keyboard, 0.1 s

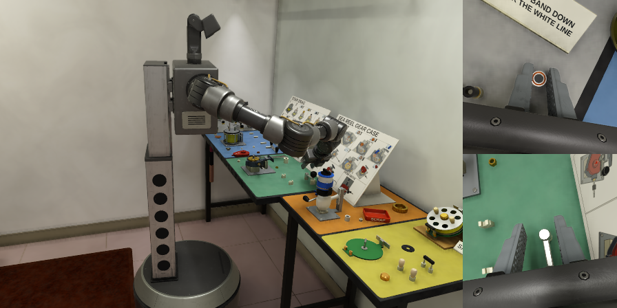R 356 574 1464, -20 74 64, 96 0 29, 34. L 140 626 2326, 52 75 40, 61 0 -80, 18. Base. Camera 642, 1 34 94, 100 -2 0

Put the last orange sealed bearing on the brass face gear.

L> r7 x17
